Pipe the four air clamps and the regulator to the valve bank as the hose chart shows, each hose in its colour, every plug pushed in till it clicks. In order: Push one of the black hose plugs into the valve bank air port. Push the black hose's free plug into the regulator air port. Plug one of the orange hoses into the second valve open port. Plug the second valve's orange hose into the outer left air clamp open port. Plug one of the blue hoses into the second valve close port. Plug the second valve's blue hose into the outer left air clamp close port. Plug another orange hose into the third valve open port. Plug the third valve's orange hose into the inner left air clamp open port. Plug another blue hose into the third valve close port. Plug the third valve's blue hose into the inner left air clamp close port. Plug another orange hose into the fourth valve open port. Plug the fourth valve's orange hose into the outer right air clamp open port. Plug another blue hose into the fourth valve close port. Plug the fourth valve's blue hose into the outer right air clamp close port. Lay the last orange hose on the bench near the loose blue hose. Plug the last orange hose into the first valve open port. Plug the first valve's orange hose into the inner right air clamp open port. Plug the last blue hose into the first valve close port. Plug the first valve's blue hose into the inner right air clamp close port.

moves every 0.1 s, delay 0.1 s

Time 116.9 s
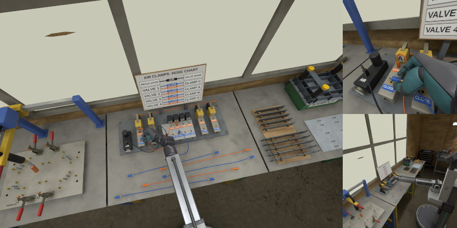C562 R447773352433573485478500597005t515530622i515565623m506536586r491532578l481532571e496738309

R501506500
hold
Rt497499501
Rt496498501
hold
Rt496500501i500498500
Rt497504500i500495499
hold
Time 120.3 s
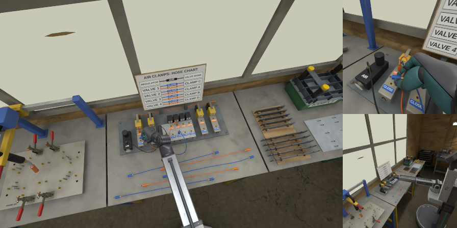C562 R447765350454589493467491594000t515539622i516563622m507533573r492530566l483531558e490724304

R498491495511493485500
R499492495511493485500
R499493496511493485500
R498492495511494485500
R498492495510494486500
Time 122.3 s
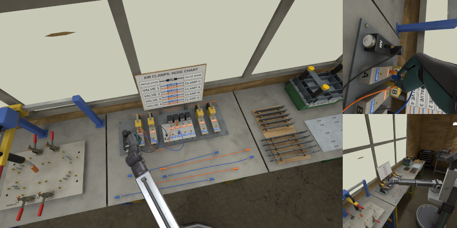C562 R442762347540569560418499557000t515539622i516563622m507533573r492530566l483531558e459725282

R501502500
hold
hold
hold
R501504500501500502500
R501509500501500504500
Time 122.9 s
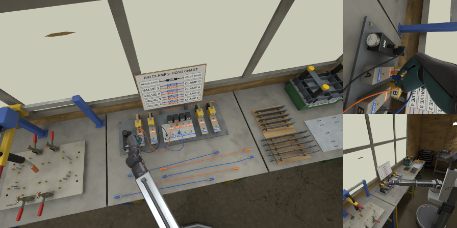C562 R441763347540568561417499556000t515539622i516563622m507533573r492530566l483531558e459726282

R502512500501500504500
R502511500501500503500
R501509500500500502500
R501507500500500501500
R500506500
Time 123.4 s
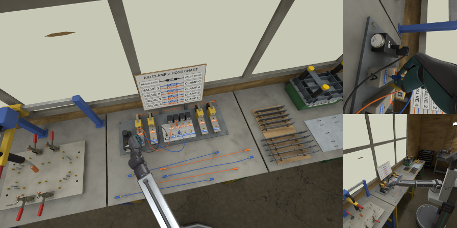C562 R442769347537570562417494556000t515539622i516563622m507533573r492530566l483531558e461732281

R500504500
hold
Rt502510496i501491498
Rt502511496i501490498m500500499r499500498l500500501
R501501501t502513495i501488497m500500498r499500497l500501500
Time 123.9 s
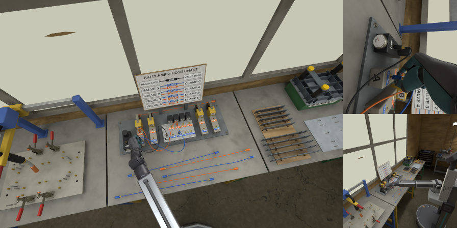C562 R441770346537569562417494556000t514539622i516563622m507533573r492530566l483531558e461733281

Rt503514495i502486497l500500499
Rt503515494i502485496
Rt503516494i502484496m500500499
Rt503516493
Rr500500498
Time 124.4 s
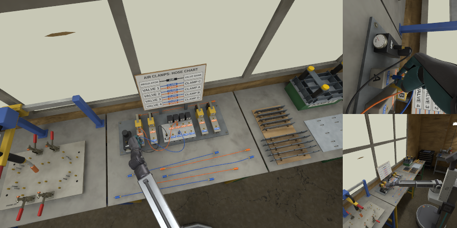C562 R441770347537569562417494556000t514539622i516562622m507533571r492529564l483531557e461733281

Ri502486496
Rt504520491i503483495r500500499
R501502501t505529484i505472489l501500502
R501503500499500499500t506532482i506468487l501500501
R502506500
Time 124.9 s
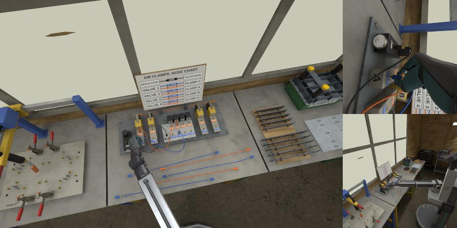C562 R441770347537569562417494556000t514541622i516562622m507533571r492529564l483531557e461733281

R503508500i506468486
R503509500i506467486
R503510500
R503509501
hold
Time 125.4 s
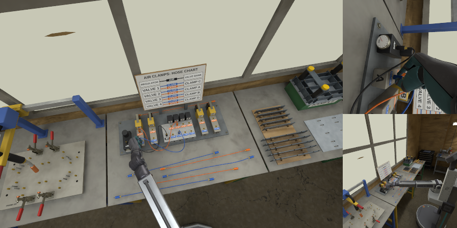C562 R441772346537569562417494556000t513542621i516562622m507533571r492529564l483531557e461735280

hold
R503504502t504516493i503483495
R503503502t500499500i500499500r500501500l499500500
R503501501i500501500r500500501l500500501
R503499501t500499500r500499500l501500500
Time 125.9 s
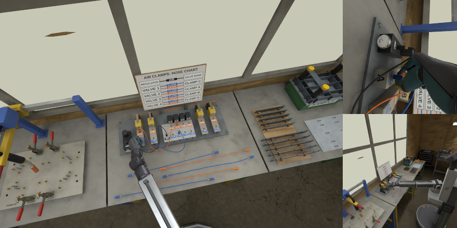C562 R442772346537569562417495556000t513540622i516565623m507533570r492530565l482531557e461734280

Rr500499500l501500500
Rt500499500i500499500r500500499
Rt500495500i499503500m500500501r500501500l500500501
Rt501490500i499505500m500502505r499501506l500500502
Ri499505500m499501510r499501507l500501508
Rt502494500m499500509r499502508
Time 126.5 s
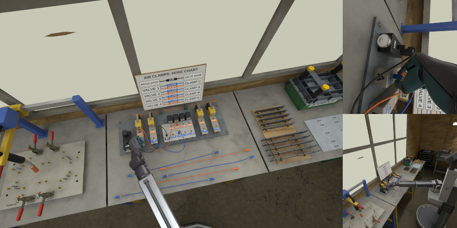C562 R442772346537570561417495556004t513533622i515569623m507534574r492530568l483531558e461734281

R500499500t501498500i500498500m499502508r500501503l500501506
R498495498m500502507r500501503
R496490494i500496500m500501503r500501503l500501502
R491484489499502501500i500497500m500501503l500501502
R486478484497505503500i500497500r500500503l500501505
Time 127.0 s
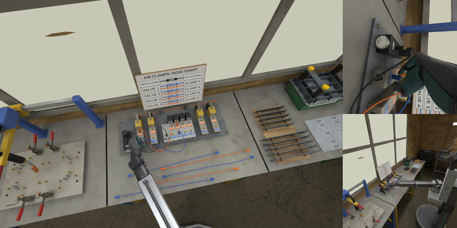C562 R441769344537570561417495556007t515530622i515568623m506535585r491532576l482532566e459730278

R481475480495508506500
R476473478493510509500i500499500
R477472478492511511500
R482469480492511510500
R497464486494510506500
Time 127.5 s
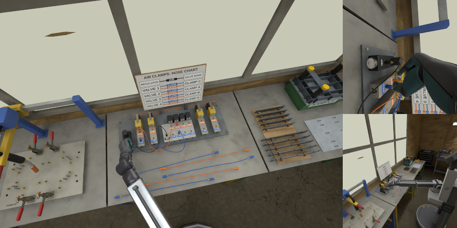C562 R429756333535581547429490570006t515530622i515565623m506536586r491532579l482532570e448715271

R514462493497507501500
R531467499499505499500
R543476502500505498500
R551487503501505497500
R555496504501505497500
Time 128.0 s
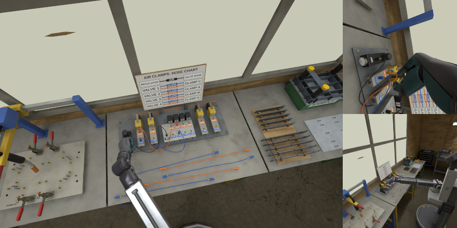C562 R442739329539583540438491578006t515530622i515565623m506536586r491532579l482532570e459701269

R556501504500505497500
R556501504500505497500
R556501503500505498500
R556501503500505498500
R556501503500505497500
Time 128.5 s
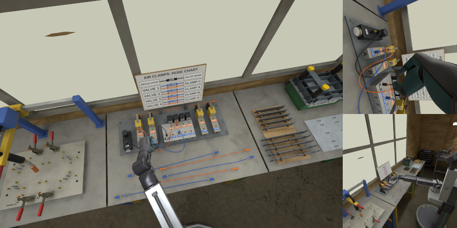C562 R472739330545581537445493583006t515530622i515565623m506536586r491532579l482532570e481702268

R556501504500505497500
R556501504500505497500
R556501504500505497500
R555501503500505497500
R556501503500506497500
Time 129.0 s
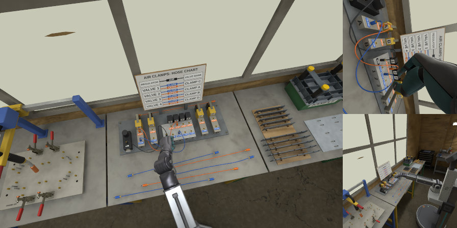C562 R502740330552579532452496588006t515530622i515565623m506536586r491532579l482532570e503703268

R556502504501505497500
R556505504501505498500
R555508503500505498500
R555510503500505497500
R554511504500505497500
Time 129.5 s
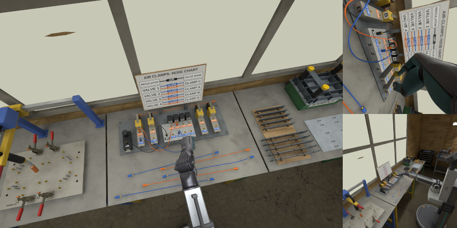C562 R532743330558577528460497592006t515530622i515565623m506536586r491532579l482532570e523707268

R554512504500505497500
R554512504500505497500
R554512503500505498500
R554513503501505498500
R554513503501505497500
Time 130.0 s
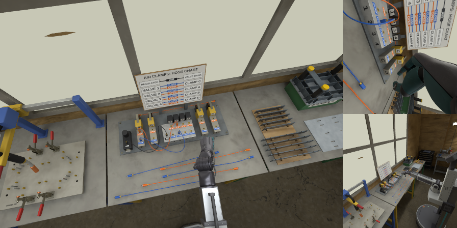C562 R561749331563574522468498595006t515530622i515565623m506536587r491532579l482532570e544713269

R553512503500505497500
R553512504500505497500
R553512504500505497500
R553514503500505498500
R551517503501505498500
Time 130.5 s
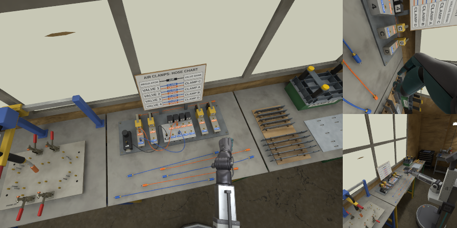C562 R590756331568571516477500597006t515530622i515565623m506536587r491532579l482532570e564719272

R548521503501505497500
R541526503500504497500
R535530503500503498500
R530532502500503498500
R526530501500503498500
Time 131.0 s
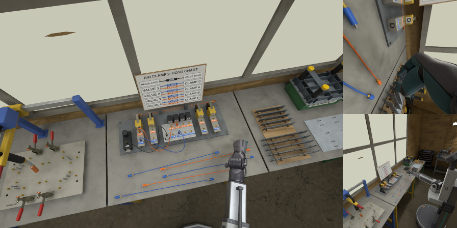C562 R613769331572568512484500599006t515530622i515565623m506536587r491532579l482532570e579732275

R519523501500503499500
R512515501
R505507501
R501502501500500499500
hold
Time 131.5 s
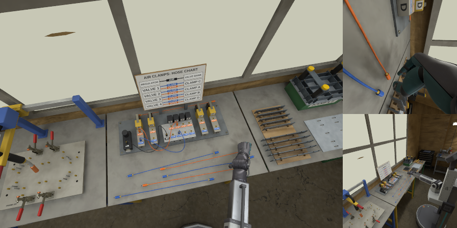C562 R621778331573567509488500599006t515530622i515565623m506536587r491532579l482532570e583738276

hold
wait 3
R499501500
hold
hold
hold
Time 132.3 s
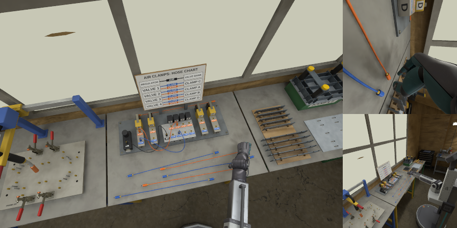C562 R621778331574567509488500599006t515530622i515565623m506536587r491532579l482532570e583739276

R504505503501498500500
R507511506501496500500
R509516508501495500500
R509518507501495501500
R506517504
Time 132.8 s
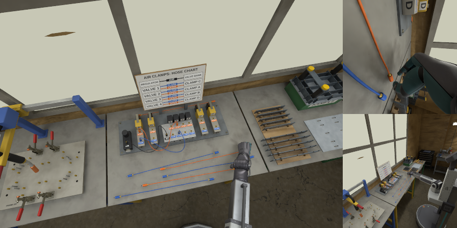C562 R624784334573567515481499598006t515530622i515565623m506536587r491532579l482532570e588744276

R501514502500499500500
R499510501
R499507500
hold
Rt503500501
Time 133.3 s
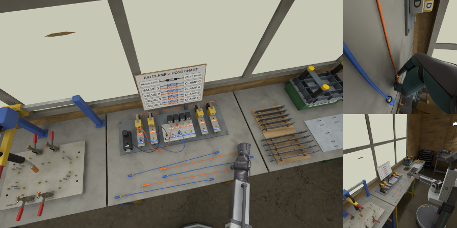C562 R625788334573567516480498598005t512531622i515566623m506536587r491532579l482532570e588748276

hold
Rt504500501i500499500
Rt503501501i500498500
Rt503504500i501495499
Rt503505500
Rt503506500i501497500
Ri500501500
Rt503505500i500501500
Rt502506500i500498500
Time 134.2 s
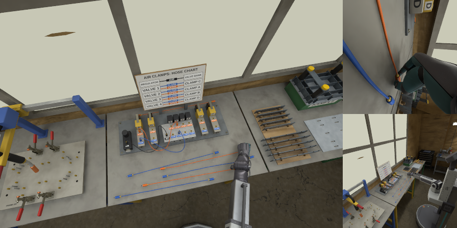C562 R625788334573567516480498598000t512535622i516563622m506536587r491532579l482532570e588748276

Rt503506500i500498500
Rt503502499i500503500
Rt504508497i500498500m500499499r500500498
Rt504514494i501491498m500498496r500499496l501499497
Rt504517493i502485496m500498496l501499496
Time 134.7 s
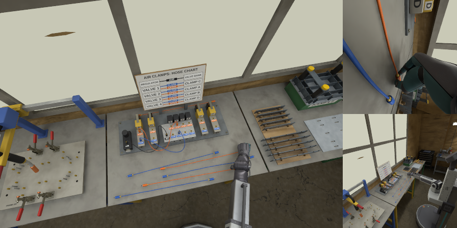C562 R625788334573567516480498598000t512538622i516564622m506536586r491532578l482532570e588748276

Rm500498496r500499496
Rt504516494m500498496r500499496l501499496
Rm500498496r500499496l501499496
Rm500498496r500499496l501500496
Rm501498496r500499496l501500496
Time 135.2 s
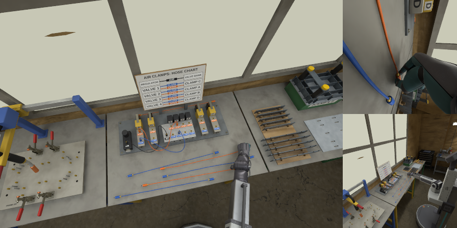C562 R625788334573567516480498598000t513540621i516563622m506535583r492529571l484531561e588748276

Rt504518493i503482495m501498496r500499496l501500496
R501501500t504519492i503480494m500498496r500499496
R501500500m500499496r500499496l500500498
R501495501r500500496
R500488501t503516493i503483495m500499496r500500496l500500499
R497479500500500502500t502510497i502490498m500499496
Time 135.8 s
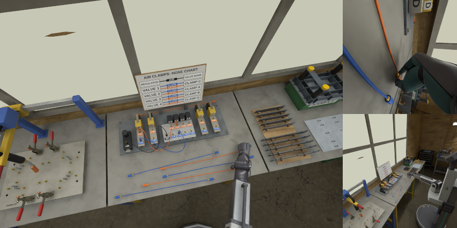C562 R625786334573567516480499598000t513540622i516563622m506535579r492528566l483531557e588746276

R494473500501501505500t502508497i501492498m500499496r500500497
R491467500501503508500m500499496
R488463500502505510500m500499496
R482461500502505512500t502510497m501499496
R477462500502505513500m501499496
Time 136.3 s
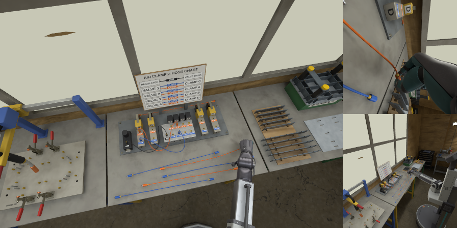C562 R619768334562577514487493599000t513538622i516562622m507533573r492528564l483531556e586728276

R472463500502506513500t502511496m500499497
R468465500502506513500t501510496
R465467500503506514500t502512496i502490498
R464469500503506514500t502514495i502488497
R460473501502506515500t503516493i502486496
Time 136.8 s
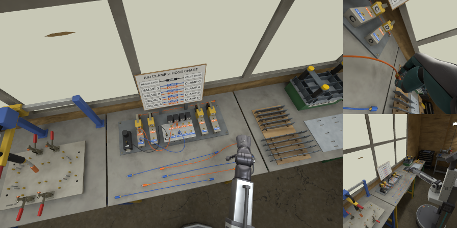C562 R601750334543589513500485599000t513539622i516562622m507532571r492528564l483531556e576710276

R457478501502506516500t503518492i502484495
R453484502503506516500t504520491i503481494
R450490503503506516500i503480494
R448496503503506515500
R448499503503506515500
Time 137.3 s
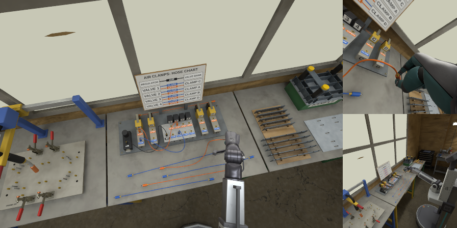C562 R574743336518597516517481597000t512540622i516562622m507532570r492528564l483531556e561702276

R448500503502506516500
R448500504502506516500
R448500508503507516500
R450501512503507517500
R455501519503506517500
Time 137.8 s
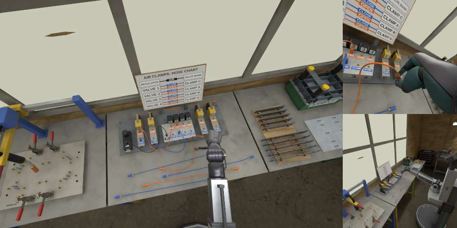C562 R545743340492597521534483593000t512539622i516562622m507532570r492528564l483531556e544703278

R459501526503506516500
R466502533503506515500
R471503537503506515500
R474502539503506515500
R476502540503505514500
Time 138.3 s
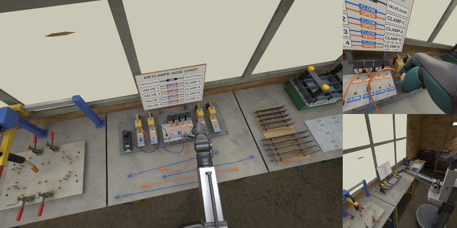C562 R527743358468590529548489587000t512540622i516562622m507532570r492528564l483531556e534706293

R477503541503505514500
R478507540503506514500
R483516531503506513500
R488526521503505511500
R495532510502503508500
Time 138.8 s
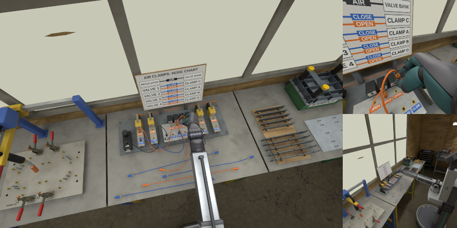C562 R516750377451579538558497581000t512540622i516562622m507532570r492528564l483531556e529715309

R500532503502502506500
R502526500501502504500t505516493i503483495m500500499
R502518500501502503500t504510497i502490498
R501508500t503508497i501492498
hold
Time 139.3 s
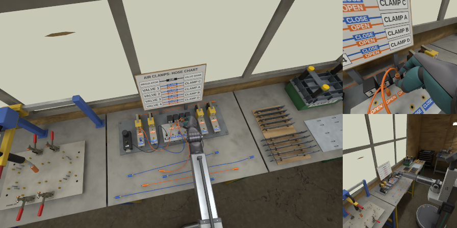C562 R515761378447574541561500579000t513539622i516562622m507532570r492528564l483531556e530726309

Rt502509497
R501500500
hold
hold
hold
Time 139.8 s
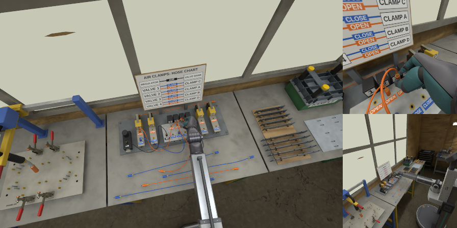C562 R516761378447574541561500579000t513538622i516562622m507532570r492528564l483531556e530726308

hold
R501506501499500501500
R502512501499500502500
R502515501499500503500
R502515501499500503500
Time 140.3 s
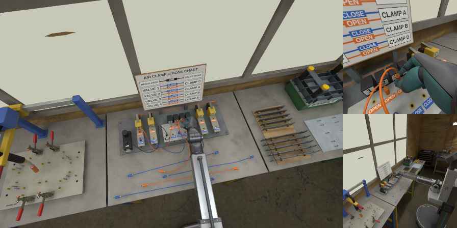C562 R516765378445573540561502579000t513538622i516562622m507532570r492528564l483531556e531730309

R502513500
R501509500
R500506500
R500505500
hold
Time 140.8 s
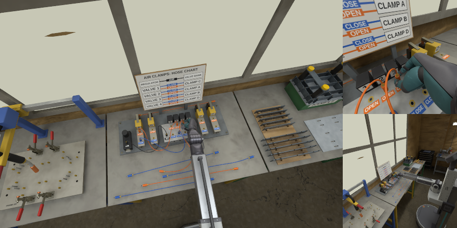C562 R516770378444572540561503579000t513538622i516562622m507532570r492528564l483531556e531734309

Rt501512496i501491498
Rt501515494i502489497
Rt501517493i502486496
Rt502518492i503484495
Rt502519492i503482495
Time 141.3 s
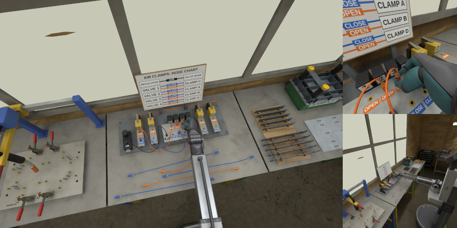C562 R516770378444572540561503579000t513539622i516562622m507532570r492528564l483531556e531734309

Rt503520491i503481494
Ri502480494
hold
hold
hold
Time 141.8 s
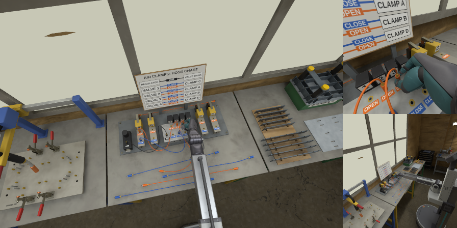C562 R516770378444572540561503579000t513538622i516560622m507532570r492528564l483531556e531734309

hold
R500503501499500499500
R499505502498500499500
R499507502498500499500
R499508501
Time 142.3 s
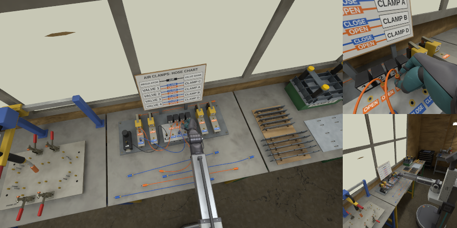C562 R516771378444573539561504579000t513537622i516560622m507532570r492528564l483531556e531734310

R500509501
R499510501
R499509502
hold
hold
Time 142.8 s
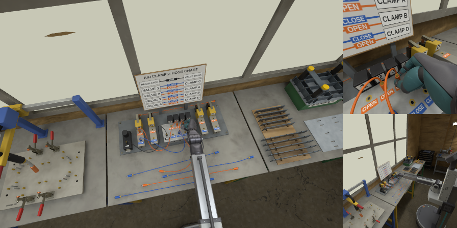C562 R516772378445574539561504579000t514537622i516560622m507532570r492528564l483531556e531735310

hold
R499505501t501515495i502489497
R499503501t500503499i500497499r500500499
R499501501t500499500i500501500r500500501l500500501
R499500501r499500500l500500499
Rt500499500r500500499l500500499
Ri500501500r500500499l501500500
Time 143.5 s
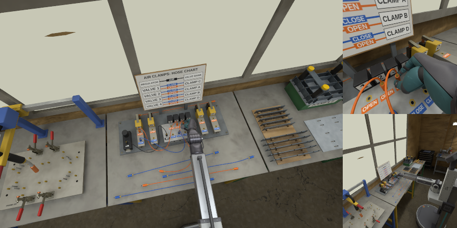C562 R516772378445574538561504579000t513535623i516562622m507532570r492528565l483531555e531735310

Rt500497499i499503500l500500501
R500499500t501492499i499507501m500501507r500500503l500500504
Rt501494500r499502506l500500505
Ri500502500m500502511r499502508l500501510
R501500500t501500500i500499500m500502506r500501505l500500506
